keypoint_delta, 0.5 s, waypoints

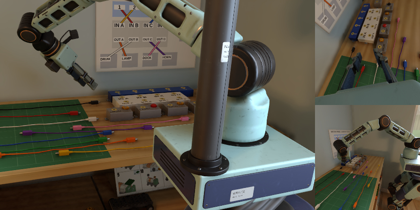R -226 369 1231, 48 71 52, 74 -1 -67, 46. Base. Camera 501, 2 34 94, 100 -6 0

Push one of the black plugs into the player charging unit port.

R498565607482494513492496525 B500500500
